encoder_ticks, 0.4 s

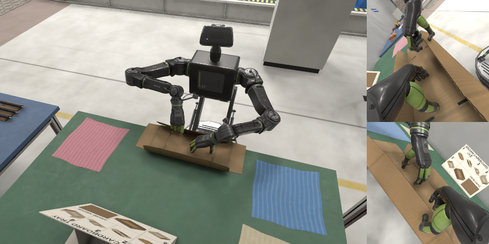R joints 100 42 -90 124 62 -72 66, 452 -73 45, 8 3 -100, 93 37 9, 20, tips 19 24 107, 17 74 108, 6 44 74, -10 40 66, -22 39 59. L joints 81 31 -69 79 105 -77 -44, 518 69 17, 1 -1 -100, 1 100 -1, 77, tips 16 -1 125, 21 -92 125, 5 -93 125, -12 -93 122, -27 -93 108. Torso joints 238. Base. Camera 1233 219 1014, -64 -23 -73, -32 95 -2
3188,2530,1021,3459,2756,1233,2799,20,19,24,107,17,74,108,6,44,74,-10,40,66,-22,39,59,2969,2397,1268,2952,3237,1170,1542,77,16,-1,125,21,-92,125,5,-93,125,-12,-93,122,-27,-93,108,238,0,0,2048

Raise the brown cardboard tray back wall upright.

3212,2540,1044,3487,2799,1206,2804,24,18,21,107,17,74,108,6,44,75,-10,40,65,-21,39,59,2954,2397,1260,2949,3232,1176,1536,62,18,-10,125,21,-92,125,4,-92,127,-12,-93,122,-28,-94,107,238,0,0,2048
